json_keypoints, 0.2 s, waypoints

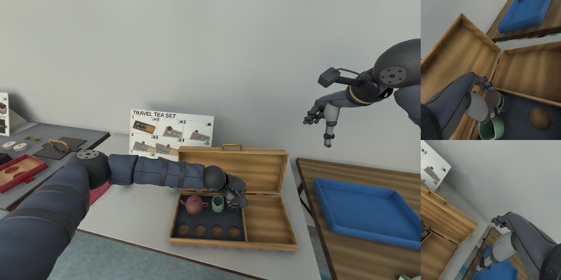R 541 -284 389, 0 0 -100, 100 0 0, 96, tips 15 -12 123, 21 106 124, 4 106 125, -13 107 122, -28 104 102. L 511 -71 81, 0 0 -100, -71 71 0, 38, tips 14 -20 124, 23 -73 125, 5 -73 125, -10 -43 56, -22 -41 51. Base. Camera 138 4 635, 81 4 -59, 5 -100 0
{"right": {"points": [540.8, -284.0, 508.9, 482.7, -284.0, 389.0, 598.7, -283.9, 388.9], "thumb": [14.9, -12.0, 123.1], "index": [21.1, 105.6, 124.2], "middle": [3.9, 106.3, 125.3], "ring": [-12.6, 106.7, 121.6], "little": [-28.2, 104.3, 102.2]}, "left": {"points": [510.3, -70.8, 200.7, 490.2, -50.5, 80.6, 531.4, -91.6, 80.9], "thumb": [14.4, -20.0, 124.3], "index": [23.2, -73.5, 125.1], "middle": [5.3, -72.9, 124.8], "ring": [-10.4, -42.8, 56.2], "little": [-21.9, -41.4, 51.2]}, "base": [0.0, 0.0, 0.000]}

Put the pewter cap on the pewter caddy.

{"right": {"points": [541.4, -283.3, 509.0, 483.3, -283.3, 389.0, 599.3, -283.3, 389.0]}, "left": {"points": [510.4, -70.8, 196.7, 495.4, -55.7, 76.6, 526.3, -86.4, 76.8], "thumb": [18.2, -60.0, 109.3], "index": [21.1, -51.8, 119.1], "middle": [5.3, -53.5, 117.8], "ring": [-9.7, -42.3, 55.9], "little": [-21.5, -41.4, 51.1]}}
